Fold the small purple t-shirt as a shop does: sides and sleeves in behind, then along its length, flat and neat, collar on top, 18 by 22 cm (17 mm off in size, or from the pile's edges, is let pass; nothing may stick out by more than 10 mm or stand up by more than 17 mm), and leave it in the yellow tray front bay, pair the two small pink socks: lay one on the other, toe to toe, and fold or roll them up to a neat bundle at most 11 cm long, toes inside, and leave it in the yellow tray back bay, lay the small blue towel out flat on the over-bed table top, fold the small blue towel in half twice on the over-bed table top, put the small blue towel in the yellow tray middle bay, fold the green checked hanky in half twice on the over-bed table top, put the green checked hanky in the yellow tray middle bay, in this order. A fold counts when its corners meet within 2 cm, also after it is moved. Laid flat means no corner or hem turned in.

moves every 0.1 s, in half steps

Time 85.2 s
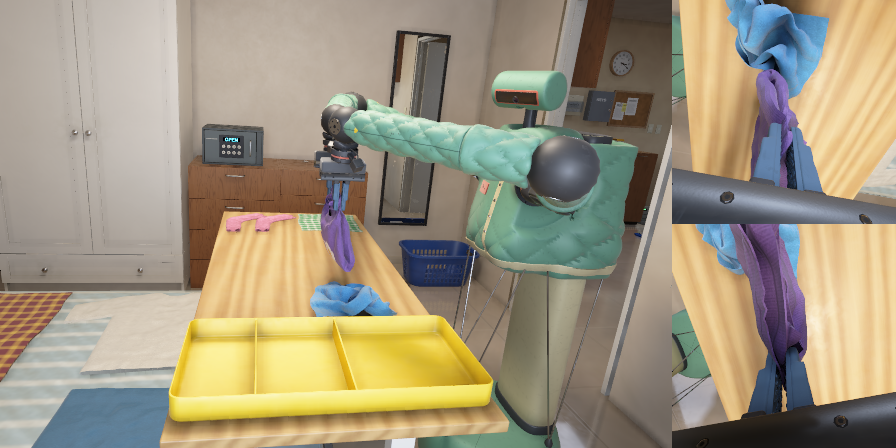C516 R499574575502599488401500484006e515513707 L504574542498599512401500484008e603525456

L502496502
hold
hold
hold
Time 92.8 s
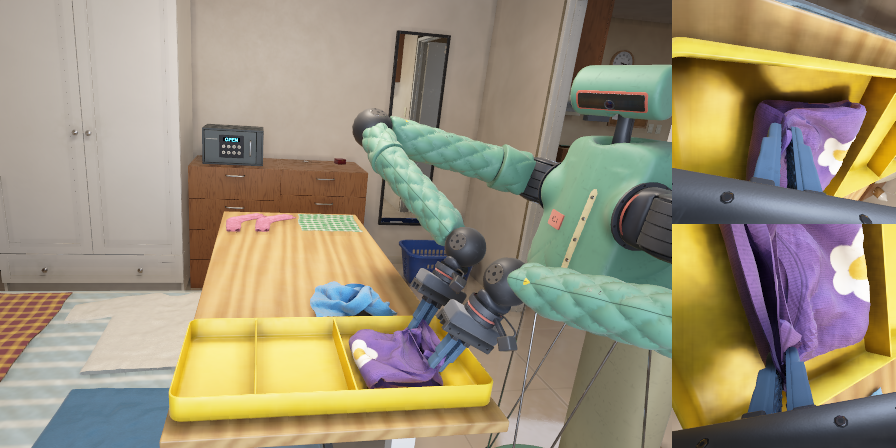C516 R549626480454587481414451486006e527525594 L554627447450586505414451487008e648552342

R513526504 L512526502498500502500
R508518503 L508516503
L504504503
R500500502500500502500 L502500502
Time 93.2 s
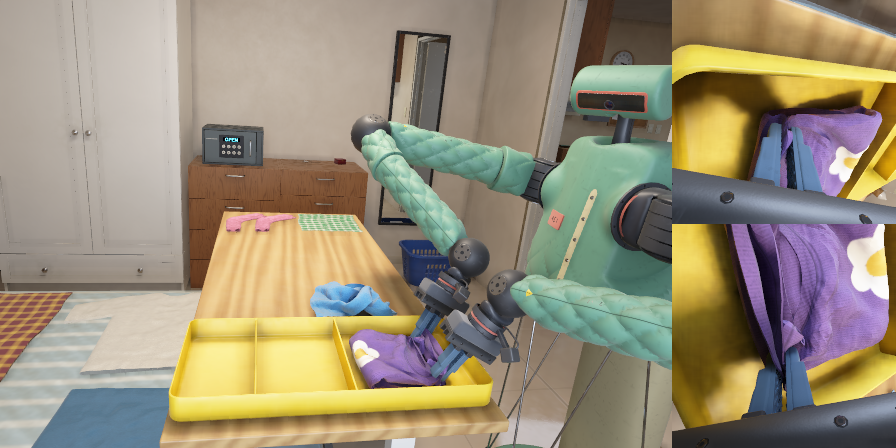C516 R551631480453586481414450486006e526528592 L556631447449586504414450487008e648554342

hold
hold
hold
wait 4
R500492502 L502492502
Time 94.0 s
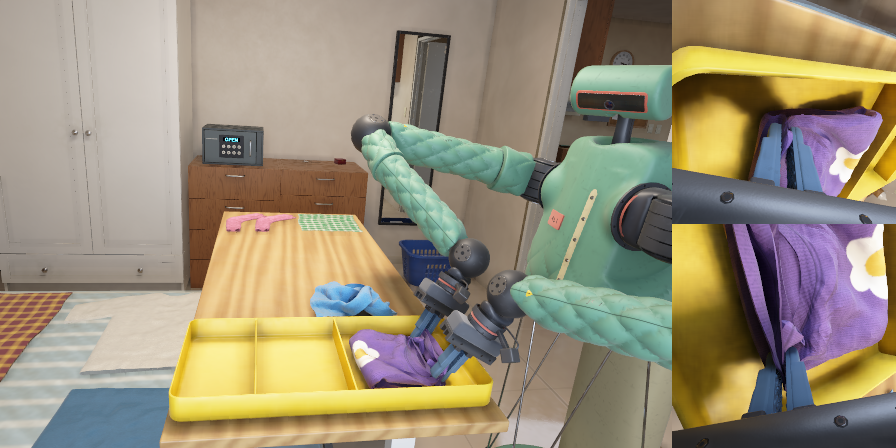C516 R550631480453586481415450486006e526528592 L556631447449586504414450487008e648554342

R500484502 L500484502
R500472502 L500472502
R498460502500500498500 L498460502500500498500
R496446502 L496446502
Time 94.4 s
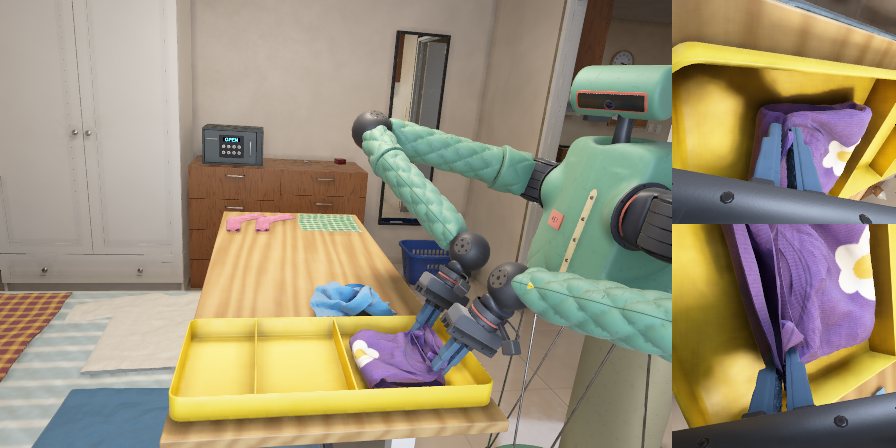C516 R550626480453586481414450486006e527525594 L555626447450586504414451487008e649552342

R492436501500500496500e510462517 L492436501502500498500
R488432500500500496500 L488432500501500496500
R482432498501500494500 L482432498501500494500
R476438499501500492500 L476438499501500492500
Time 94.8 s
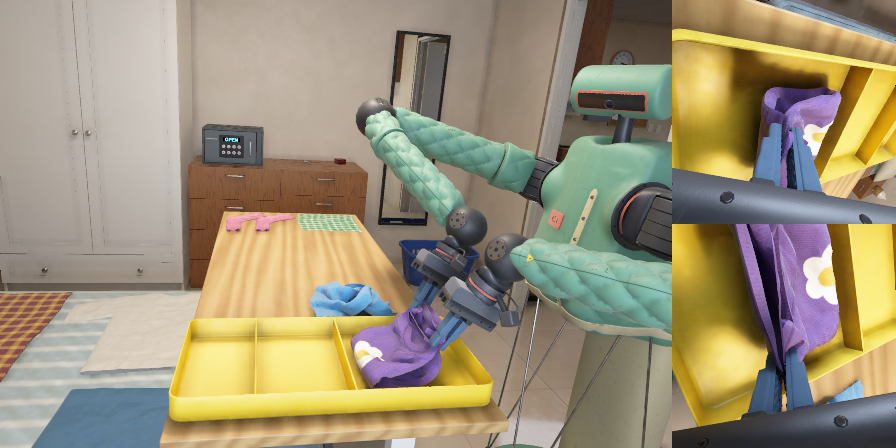C516 R547612480456588481413453486006e530516599 L552613447453588505413454486008e649547342

R471440498501500492500 L471438498501500492500
R469440496501500492500e508478519 L468440498501500492500e473468509
R469444496501500492500e508480515 L468442498501500492500
R465442496501500492500 L465442496501500490500
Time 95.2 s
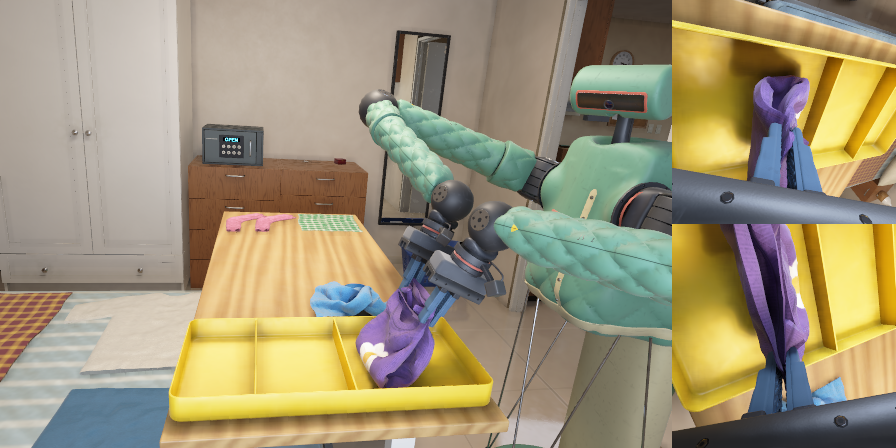C516 R540600479462591482410460486006e532510605 L545600446459591506410460486008e645541343

R463446497501500492500 L463448495501500490500
R459450495501500492500 L459450495501498492500
R455454496501500492500 L455450496501500492500
R451456494501500490500 L453454494501500492500
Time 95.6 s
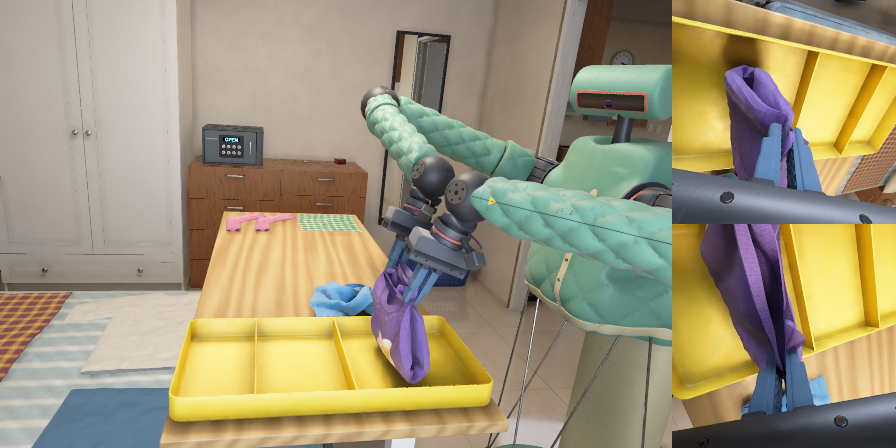C516 R531590477469593483407466485006e533508609 L536590444465594507407467485008e638536346

R451458494501500490500 L449458494501500492500
R449462494501500492500e497506492 L449464494501500492500e454478520
R447464493501500494500e497506488 L447464493501500492500e452476522
R445468493501500494500e494512485 L445466493501500494500
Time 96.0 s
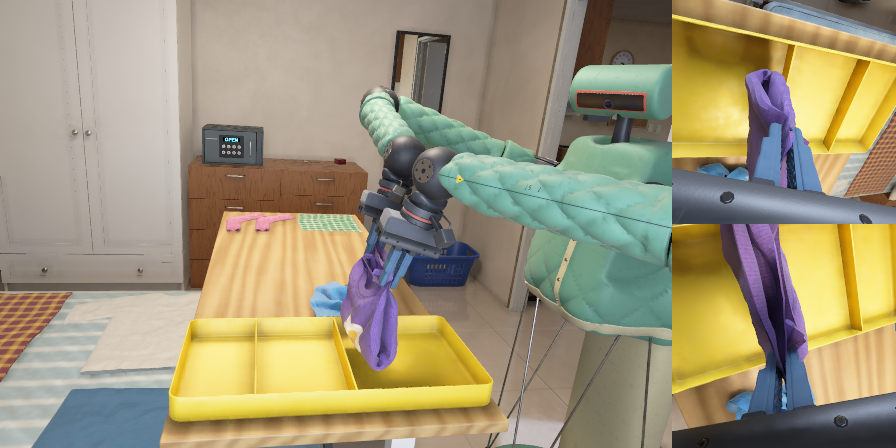C516 R519581475475596484405473485006e533508609 L524582442472596508405473485008e630530350

R443476493501502494500e492518483 L443474493499500494500
R439482494501502494500e489524479 L438482492499500494500
R441492493499500494500e489526477 L441492493501500496500
R449498494 L449498494500498496500
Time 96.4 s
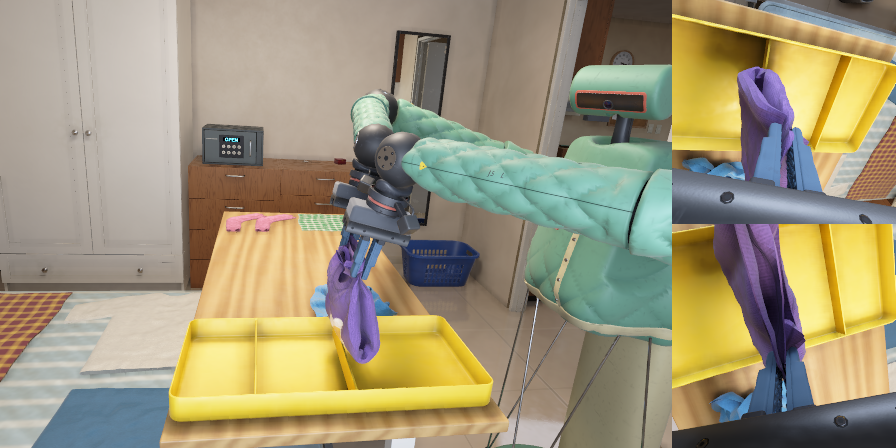C516 R506578473480597485404478485006e532510607 L511579440476597509404478485007e621528354

R461500495500500500500 L461500495500498498500
R475502497500500500500 L476500499500500500500
R488502500 L488500500
R496498502500500500500
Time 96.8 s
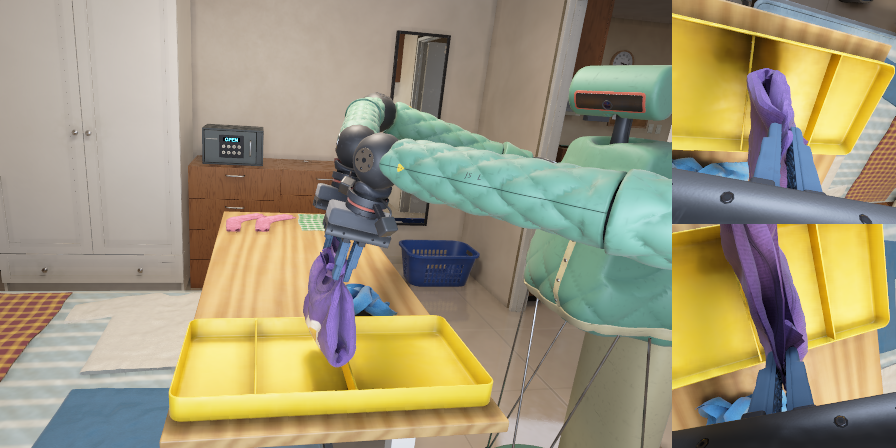C516 R499580472481597485403479485006e531512605 L504580439477597509403479485007e616528356

hold
hold
hold
L500498502
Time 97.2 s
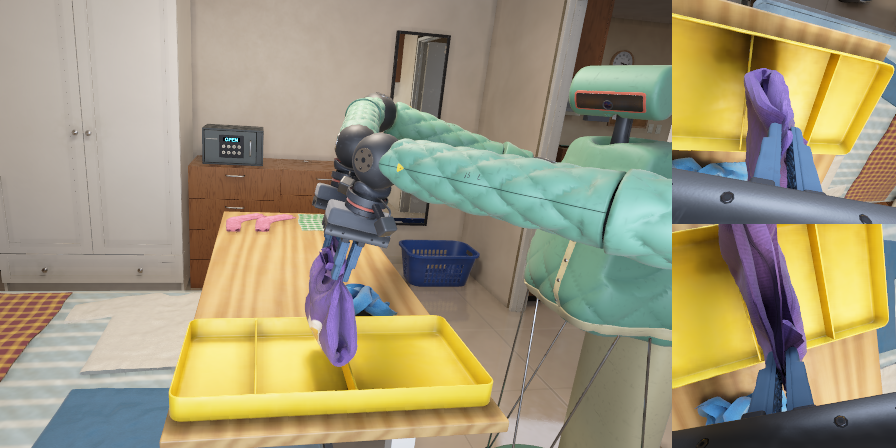C516 R499579472481597485403479485006e531512605 L504580439477597509403479485007e616528356

hold
hold
hold
hold
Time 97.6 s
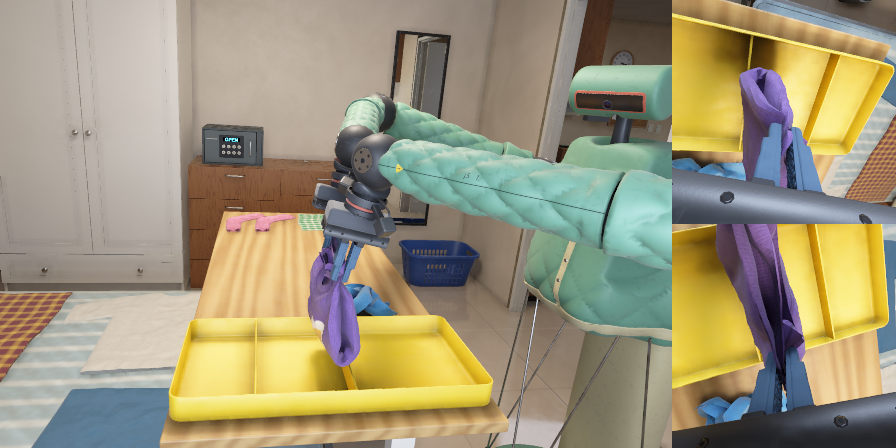C516 R499579472481597485403479485006e531512605 L504580439477597509403479485007e616528356

hold
hold
hold
hold
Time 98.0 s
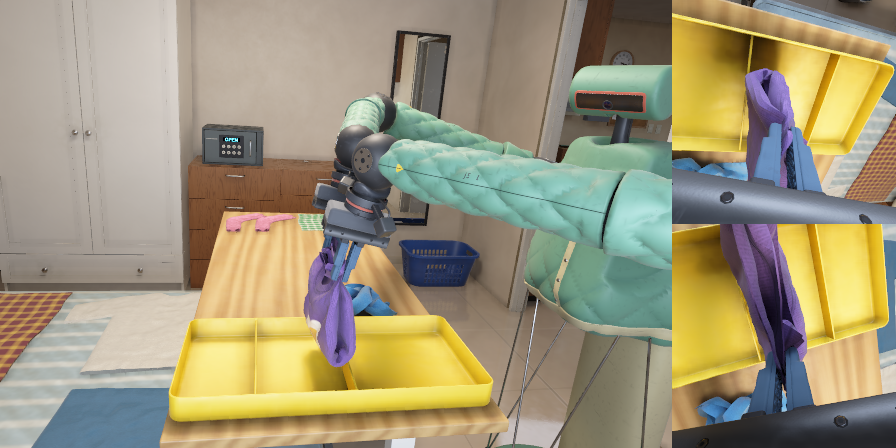C516 R499579472481597485403479485006e531512605 L504580439477597509403479485007e616528356

R498508502 L500508504
R497522504500500504500 L499520504499500504500
R500534504499500506500 L500532504499500506500e492514501
R508538503497500508500 L506538503499500508500e501514496
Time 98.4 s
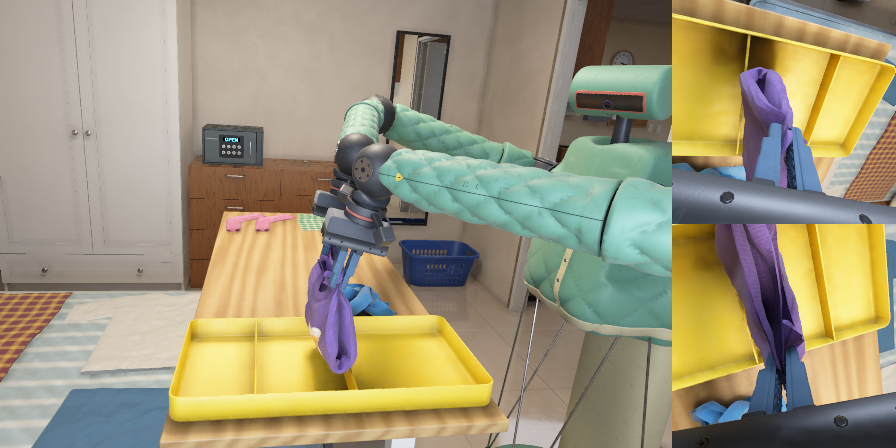C516 R498584472479597485404477485006e530514605 L503584439475596508404476485007e616530356

R523536505498500512500 L521536505499500510500e509524491
R535534508498500514500 L535534508498500514500e520526485
R548524510498500514500 L548524510498500514500
R554516511498500512500 L554516511498500512500
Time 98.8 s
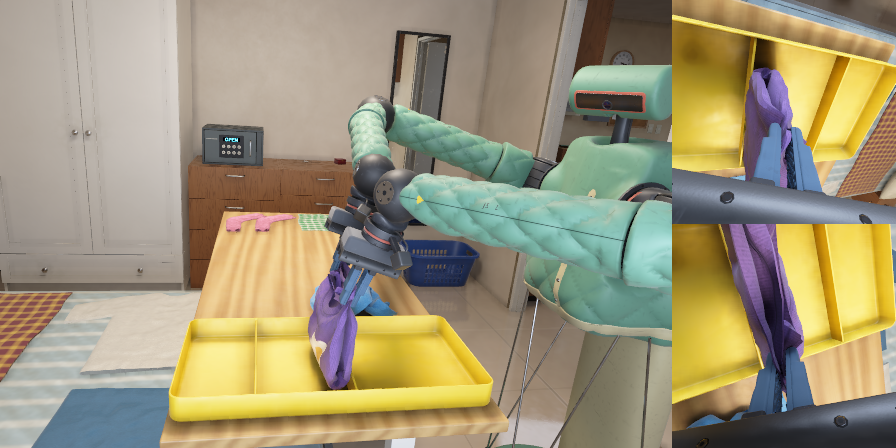C516 R505592473469594483407467485006e531514607 L510592440466594507407467485008e623534352

R558514511498500512500 L558514511498500512500
R560514511498500512500 L560516511498500512500
R564516512500500512500e500494488 L564518512498500512500
R564520512500500512500e500494484 L564520512498500512500
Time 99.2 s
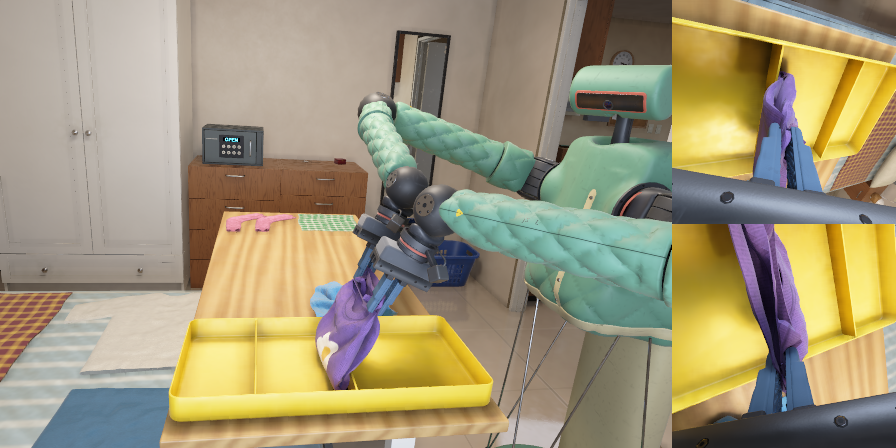C516 R518596475461590482410458486006e531512607 L523596442457590505410458486008e632538347

R564524512498500512500e498502482 L562522512498500512500
R562528512497500510500 L562528512499502510500
R560534513499500508500 L562534512499502508500
R558540511499500508500 L558538511499500508500e533522488
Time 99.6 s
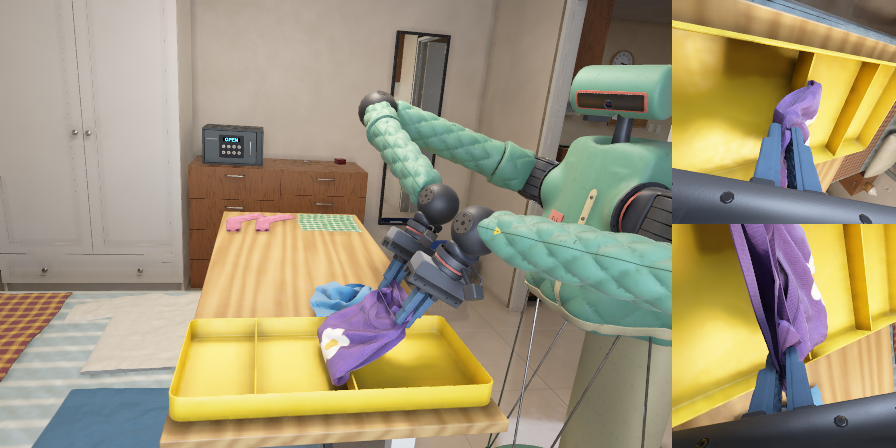C516 R531603478453586480414451486006e531512604 L536603444450586505414451487008e642543344

R554544511499500506500 L552542512499500506500
R552548510499500504500 L550546510499500506500
R545548508500500504500e488530469 L545548508
R543548509e490530467 L543550509500500500505
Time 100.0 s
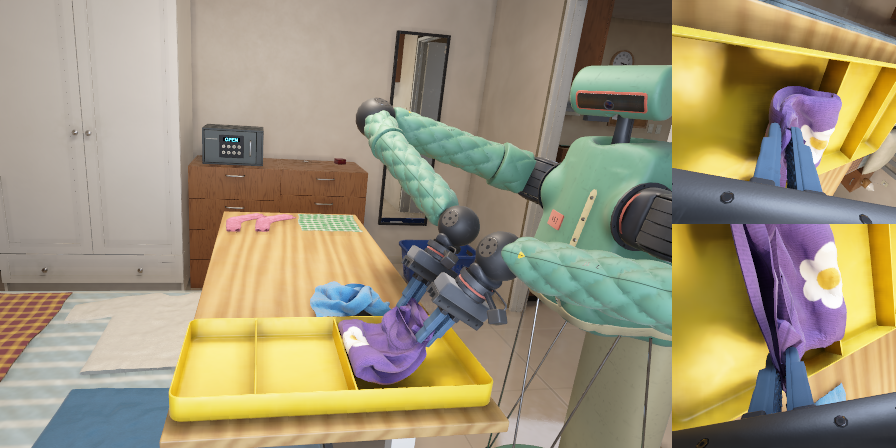C516 R542613479450584480416447487006e529517599 L547613446446584504416447487007e647548342

R539546507e490532471 L539548509
R533546510e489538479 L535546508
R529542508e490538481 L529540506
R525536507e493532479 L525536507
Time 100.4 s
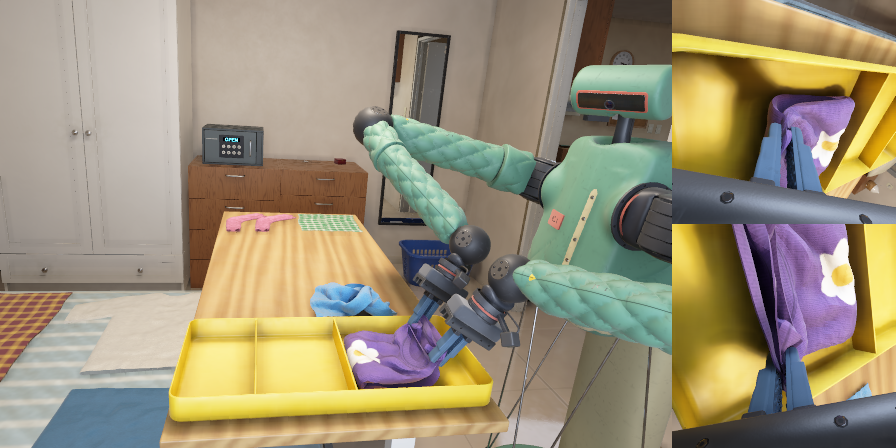C516 R549624480450584480416447487006e527523594 L554624447446584504416447487007e650552341

R523528505 L521528505
R519522504 L517522504
R512514502 L508510503
R508510503
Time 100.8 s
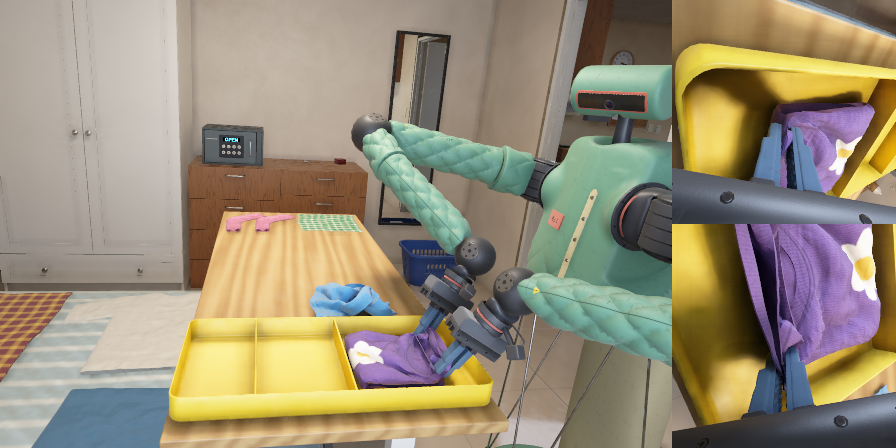C516 R552629481450584480416447486006e526527591 L557629448447584504416447487007e650554341

R506504503
hold
hold
hold
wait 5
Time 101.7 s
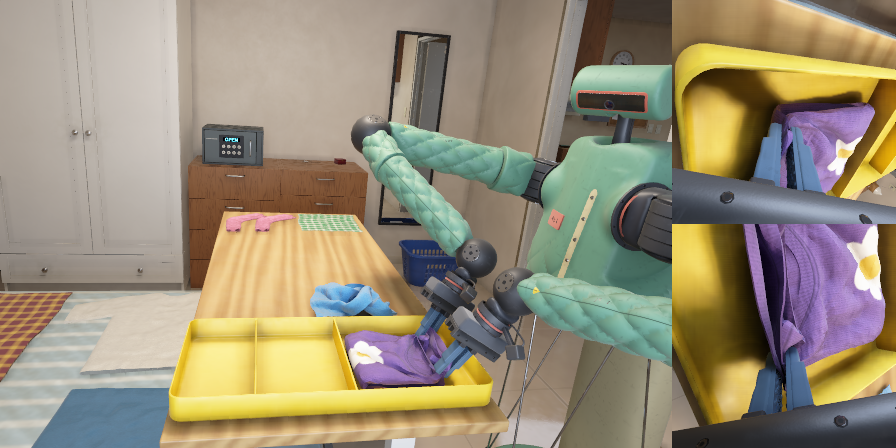C516 R553630481450584480416447486006e526528591 L557629448447584504416448487007e650554341

R502498502501500492500 L504498501499500494500
R504498503502500486500 L504498500502500486500
R506498503502500484500 L506498503502500484500
R511500505500500486500 L511498505502500486500
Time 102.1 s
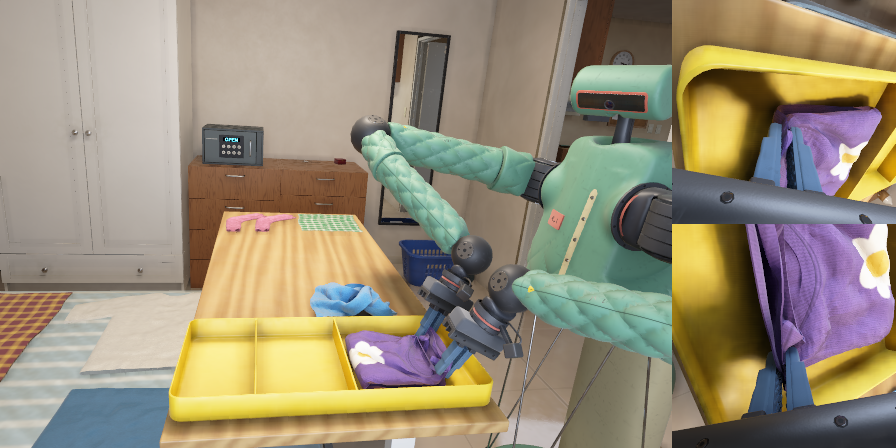C516 R554630481457588481412454486006e526529593 L558629448454588505412455486007e649553342

R513500504500500488500e499506508 L512500502500500488500
R512500502501500490500 L510500503501500492500
L506498503501500494500
hold
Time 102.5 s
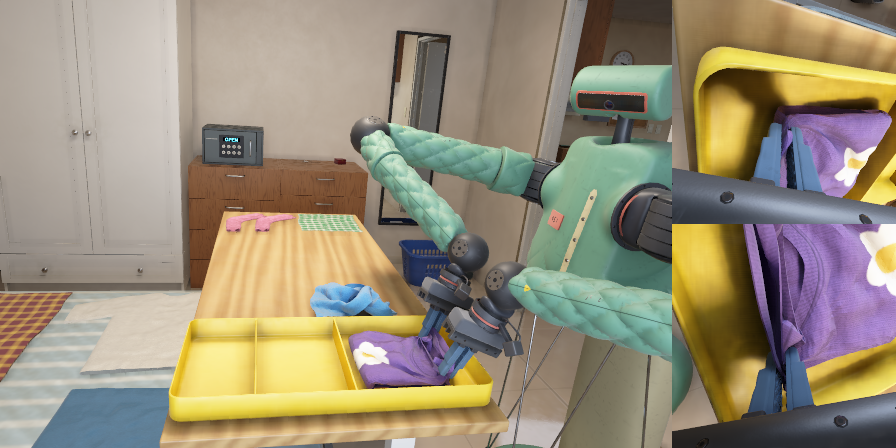C516 R556631481463591482409461486006e526529595 L560630448460591506409461486007e648553342

hold
hold
hold
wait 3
R500496502502500498522 L502496502500500500521
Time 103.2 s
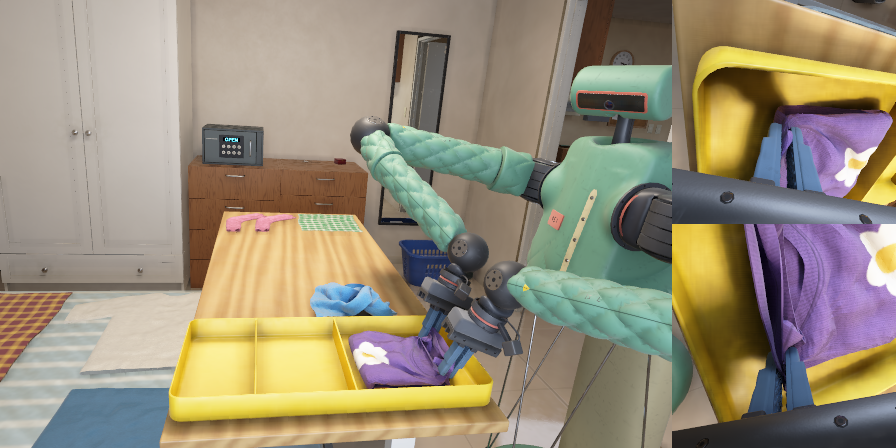C516 R555631481463591482409461486006e526529595 L559630448460592506409461486007e648552342

R500494502501500496500 L502494502500498498500
R500494502500500496500 L502494502500498496500
R502494504501500496500 L502496504500500496500
R504496503501500492500 L504496503501500492500
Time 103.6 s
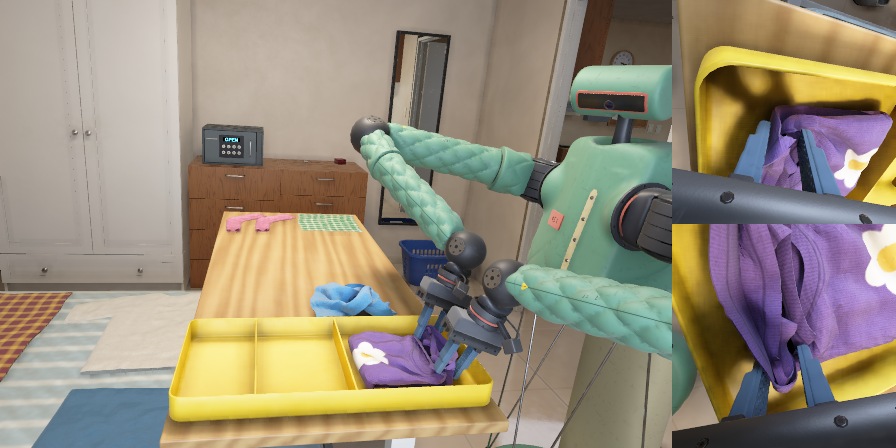C516 R555630481466593483408464485028e526529596 L560629448462592506408463485028e647552342

R508496503500500488500 L508498503502500488500e490490501
R511498505502500486500 L513500504502500488500
R515498504502500486500 L517498504502500486500
R517498504502500486500 L519500504502500484500
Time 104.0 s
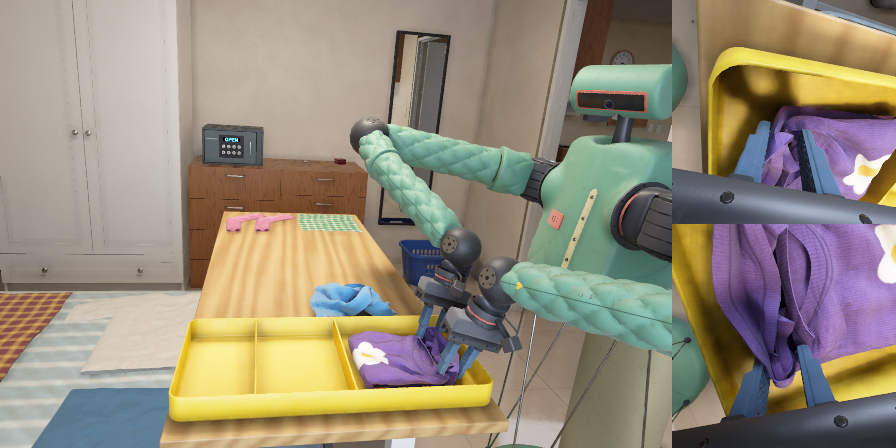C516 R557630482476596484405473485028e526531598 L562630448471595508405473485028e646550342

R519496504504500483500 L521500505502500484497
R519496504504500481500 L521498505502500482509
R519498504502500482500 L521496505502500482500
R515496506502500482500e499516508 L517494504502500482500
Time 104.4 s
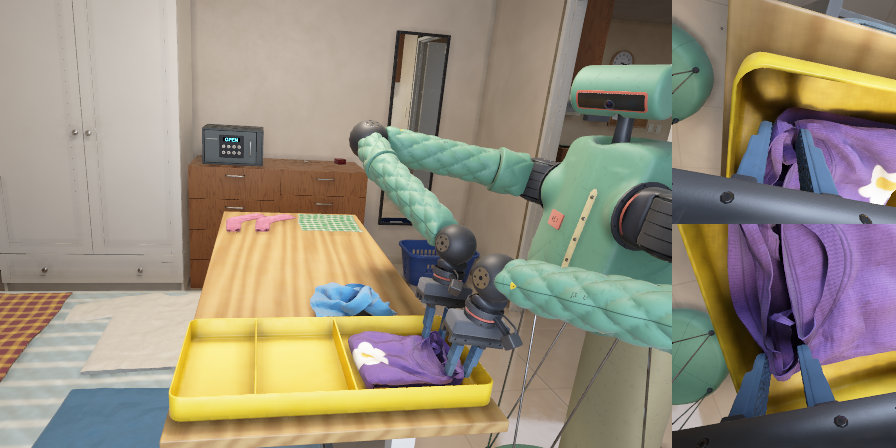C516 R561630482489598486402486484028e526533601 L566630449484598509402486484025e644550343

R511490505502500482500 L513490504504500481500
R508478503502500484500 L508480503504500483500
R504468501502500486500 L506468503502500486500e485482506
R498450500 L500450502
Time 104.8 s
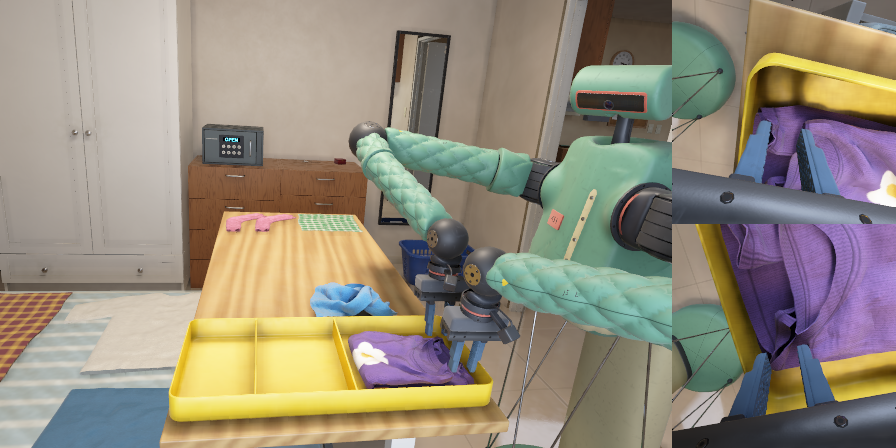C516 R562627482501599488401499484028e526534604 L568626449496599512401498484027e643547343

R492434501 L492434501
R484426500 L482424498
R473420497e508464513 L471420498
R463426497e507468511 L463426497
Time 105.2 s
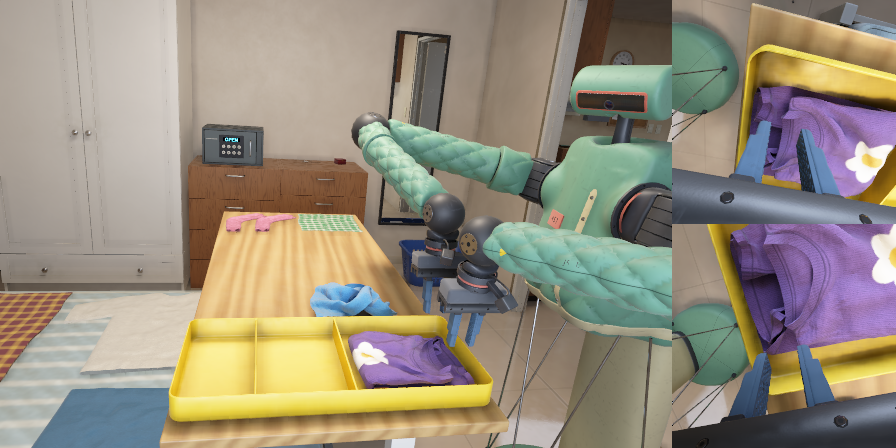C516 R558611482502599488401500484028e527526607 L564611448497599512401499484027e642542344

R459440495e505482507 L459440495
R467462496e502494502 L468460498
R478476499 L480478499
L492490501
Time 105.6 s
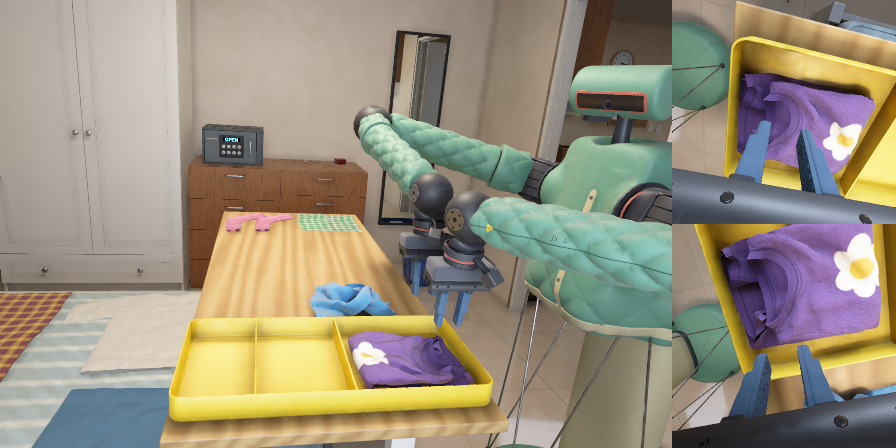C516 R551602481502599488401500484028e529522609 L557602447498599512401500484027e639539345

R500496502
L502496502
hold
R502500502500500500479 L502500502500500500479
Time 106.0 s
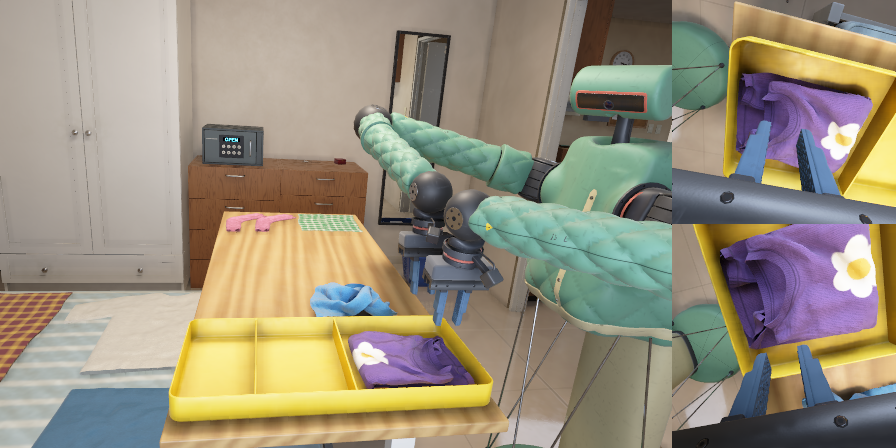C516 R551602481502599488401500484028e529522609 L556602447497599512401499484027e639539345

R504510500 L502512504498500500500
R506526499502500500500 L504528503496500499500
R504544500 L506546503e486510502
R502558500 L506558503e488514501
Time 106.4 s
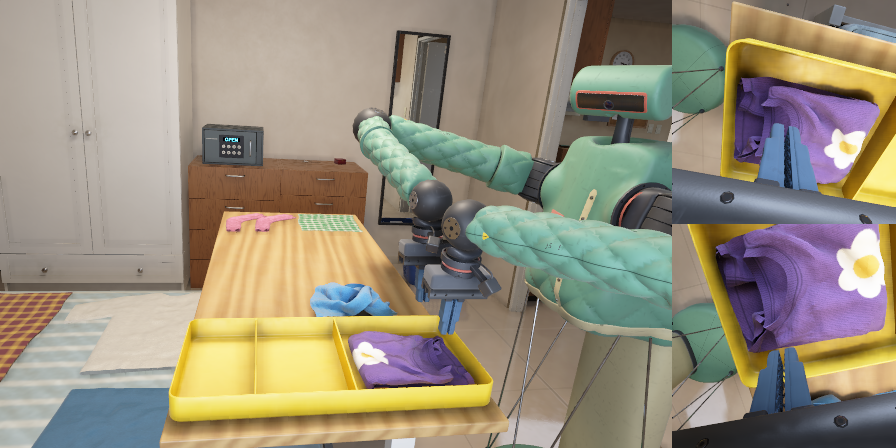C516 R551608480502599489401500484004e528525607 L557608447498599510401500484003e637540345

R502570502 L506568503e490522499
R502572504 L508570503
R502566504 L508566503
R502556502 L506556503
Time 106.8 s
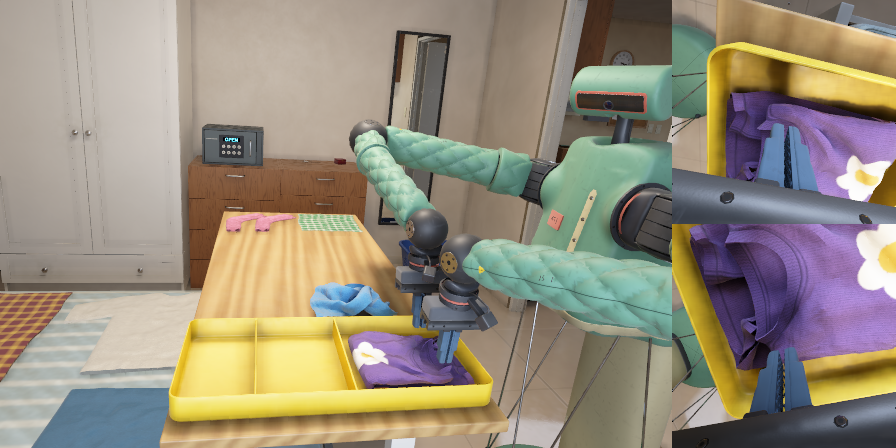C516 R551624480502599489401500484004e526534605 L558624448498599510401500484003e636545345

R502544502e494530487 L504544503
R502534504 L504534503
R502522502 L504522501
R502518502 L504516501
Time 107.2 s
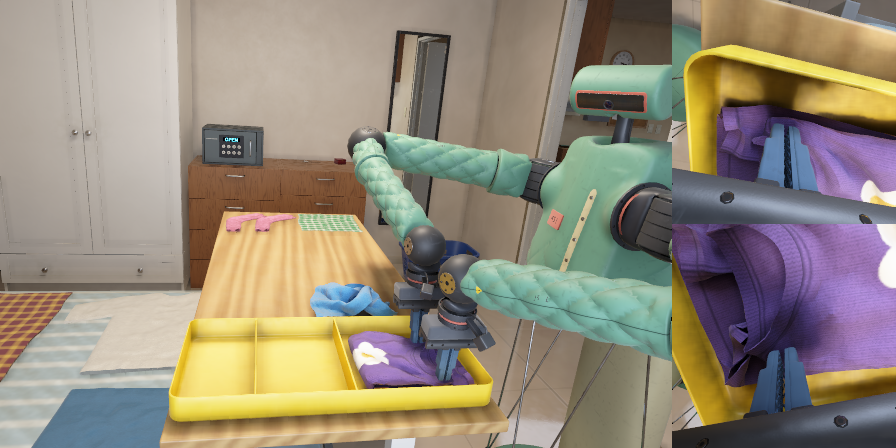C516 R551632480502599489401500484004e525538603 L559632448498599510401500484003e635548346

R502510502 L502510502
R502506502 L500506502
R502504502 L500502504
L502502504
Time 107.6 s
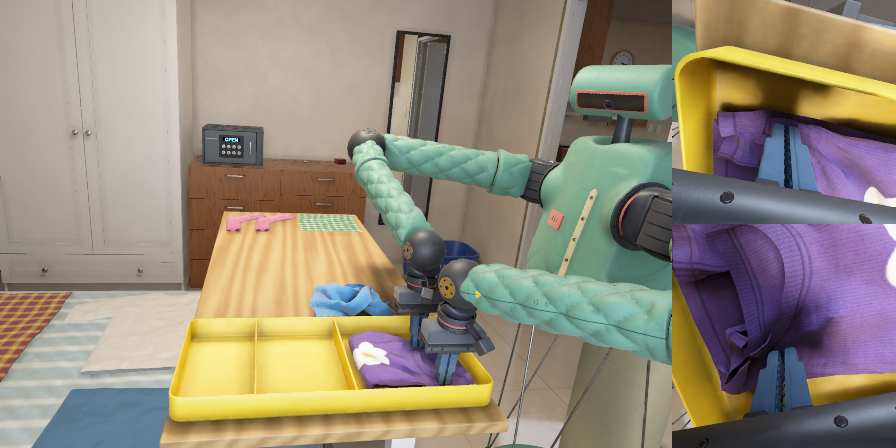C516 R551634480502599489401500484004e525539603 L559634448498599510401500484003e634549346

L502502502
R502504502
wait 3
R502502502
R504500503 L504500503
R506500503 L506500503
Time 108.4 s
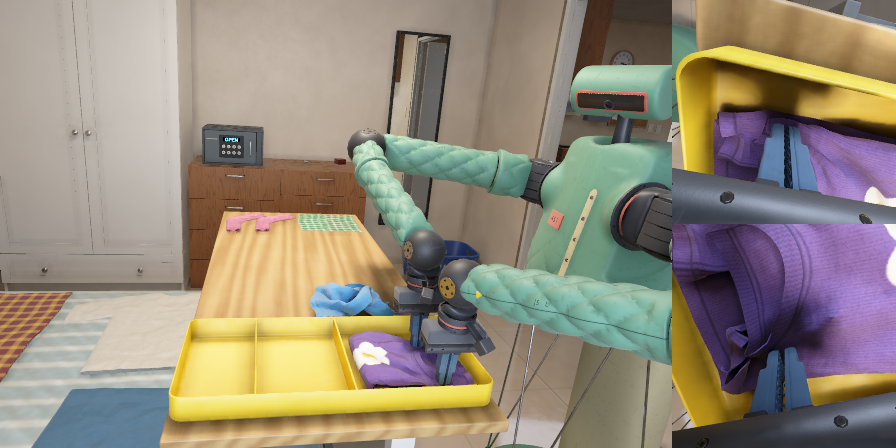C516 R551634480502599489401500484004e525539603 L559634448498599510401500484003e635549346

R508500503 L508500503
R510500503 L510500503
R512500502 L510500503
R510502503 L511500505
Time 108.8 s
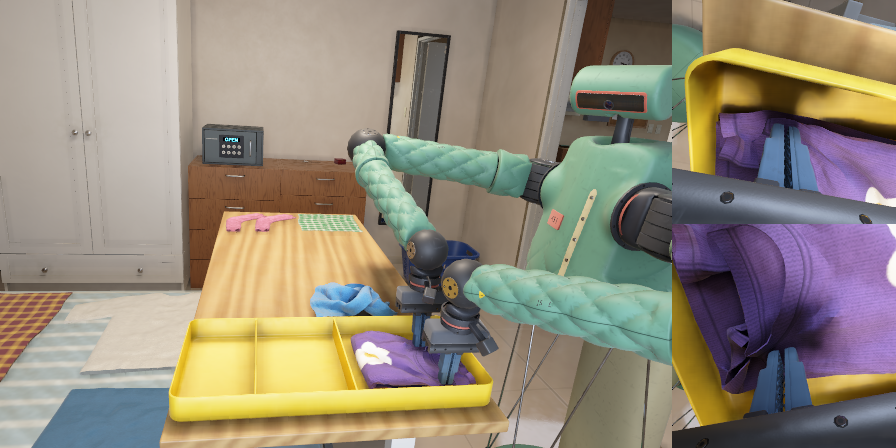C516 R553634480502599489401500484004e525539603 L560634448498599510401500484003e636549345

R510502503 L509500505
L506500503
R504500503
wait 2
R500502502 L500500502
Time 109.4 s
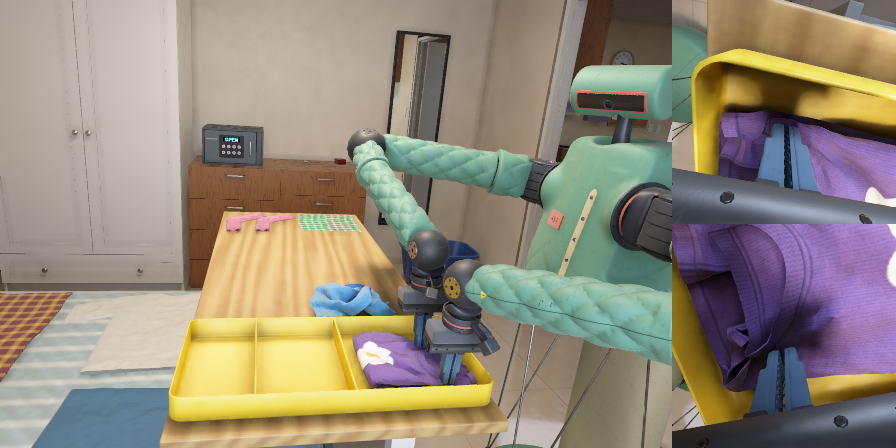C516 R554634481502599489401500484004e525539603 L561634448498599510401500484003e636549345

R498502502 L498500502e487496506
R494500501 L496500502
R492500499 L492500501
R490502499 L490500499
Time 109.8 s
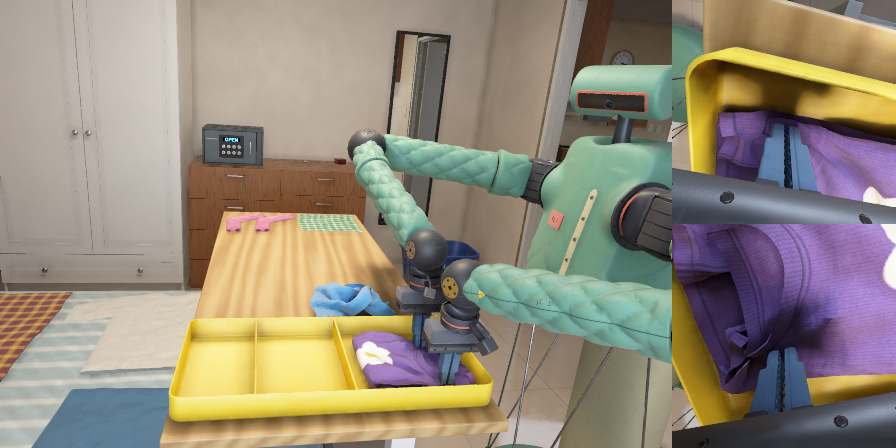C516 R552634480502599489401500484004e525539603 L560634448498599510401500484003e635548346

R488502500 L488500500
R486500500 L488500500
R486500500 L488500500
R488502501 L488500500
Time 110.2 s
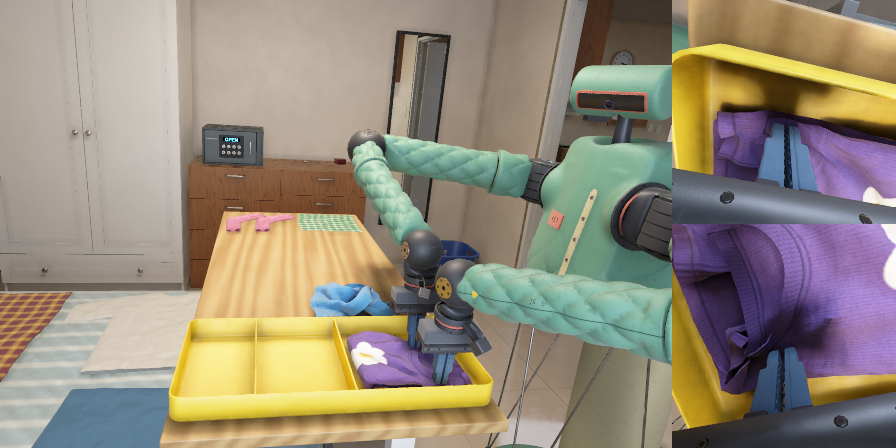C516 R549634480502599489401500484004e525540603 L557634447498599510401500484003e633548346

R490502501 L490500499
R492500501 L492500501
R494500501
R498496502 L498496502
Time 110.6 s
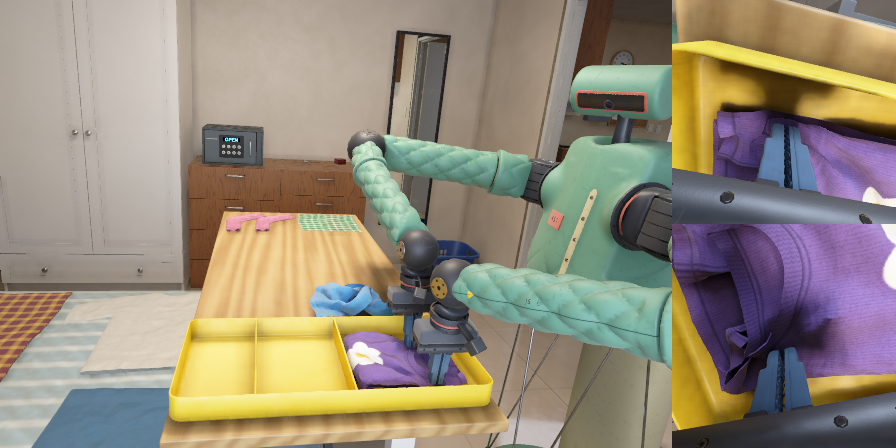C516 R548634480502599489401500484004e525540604 L555634447498599510401500484003e632548346

R500490502 L500488502
R500482502e501488494 L500480502
R502474502e501486496 L502474502
R502470502 L502470502
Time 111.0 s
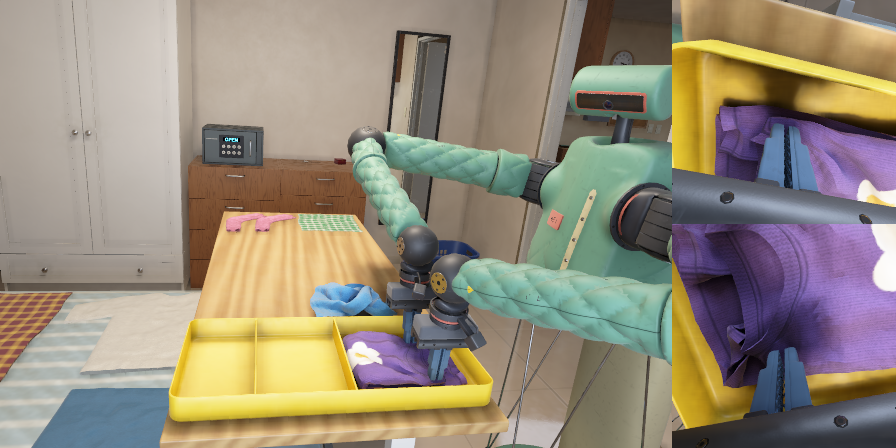C516 R547631480502599489401500484004e525537604 L555631447498599510401500484003e633547346

R502474504 L502474502
R502482504 L502482502
hold
L500498502
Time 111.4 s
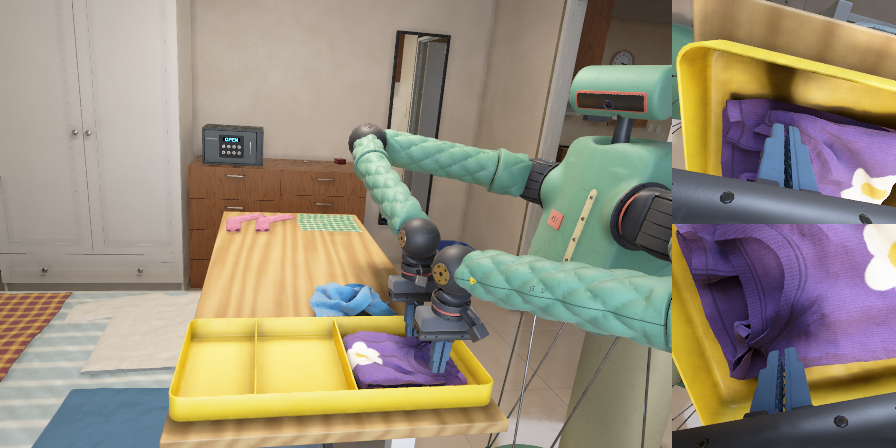C516 R548627480502599489401500484004e525535605 L555627447498599510401500484003e634546346

hold
hold
hold
R502494504500500500534 L504492501500500500535
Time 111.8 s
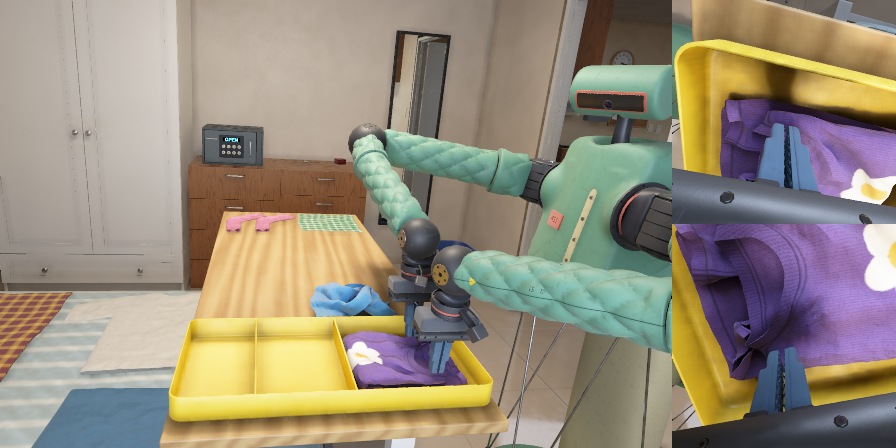C516 R548627480502599489401500484004e525535604 L555628447498599510401500484003e634546346

R505490505 L504490501
R507492505 L504492501
R506496503 L506496503
R504498503
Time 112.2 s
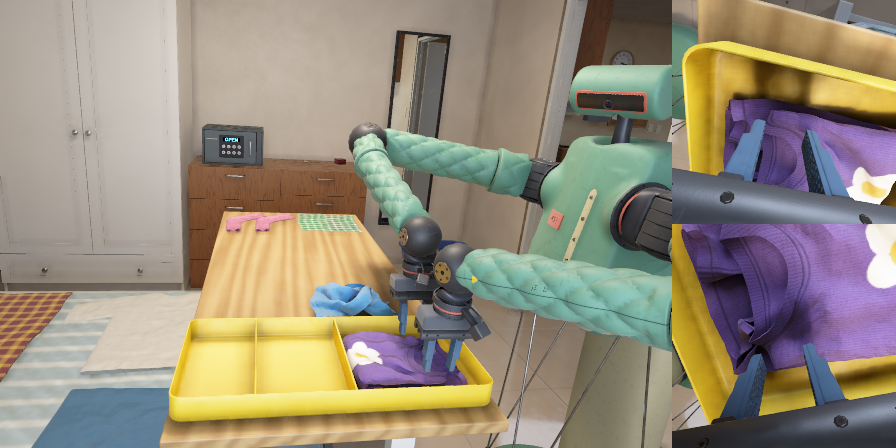C516 R548626480502599489401500484038e526535605 L556627447498599510401500484038e634546346

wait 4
R502496502
hold
hold
hold
R503506506 L504504500
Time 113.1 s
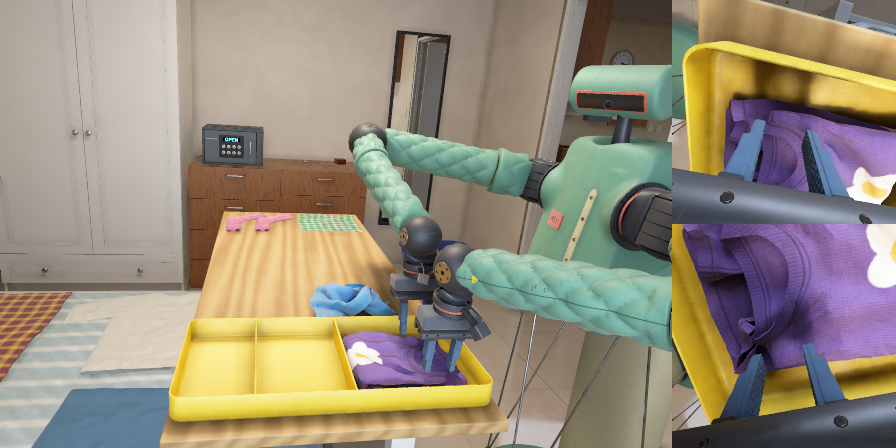C516 R549626480502599489401500484038e526535605 L556627447498599510401500484038e634546346

R501514510 L508512499
R503520510502500502500 L508520501e492504503
R505522505 L504522501
R504522503500500500500 L502520502
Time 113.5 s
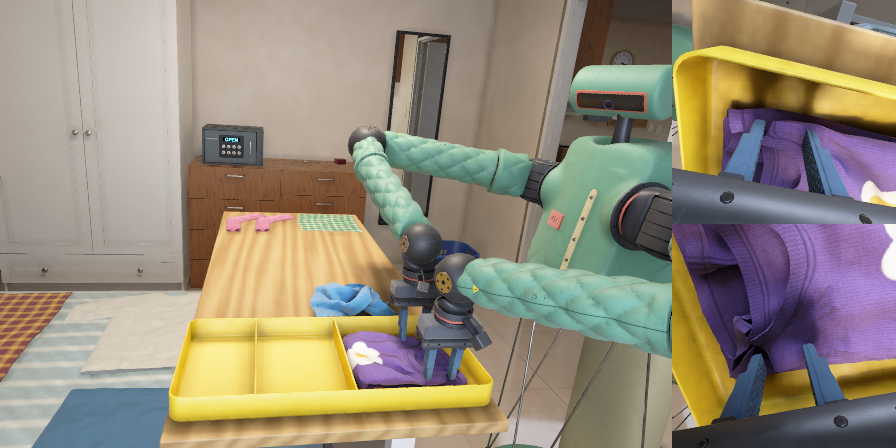C516 R549631482501600490401500484038e525537605 L557632447498599510401500484038e635547346

R500518502 L502516502
R500510502 L502510502
R502504502 L502504502
hold
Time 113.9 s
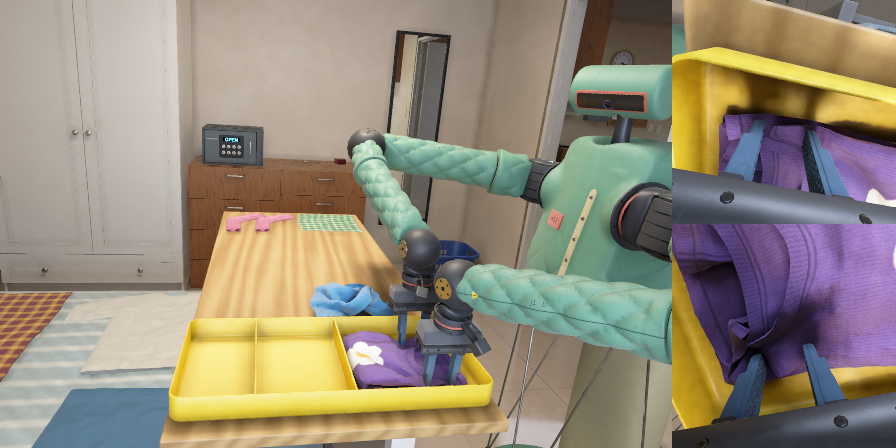C516 R549634482502599490401500484038e525539605 L557634447498599510401500484038e634548346

hold
L500500502
hold
hold
R500500502500500500497 L500498502498500500497
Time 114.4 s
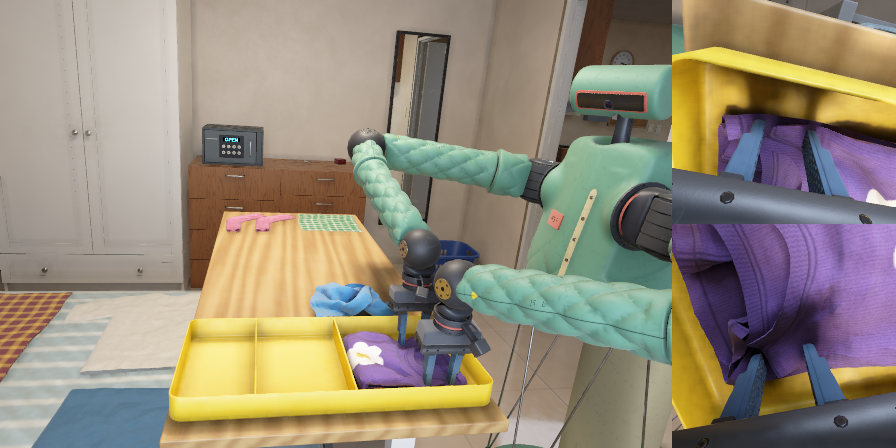C516 R549634482501599490401500484038e525539605 L557634447498599510401500484038e634548346

R498500502
R498500502500500500497 L498500502500500500500
R498500502 L498500502500500500497
R498500502500500500497 L498498502
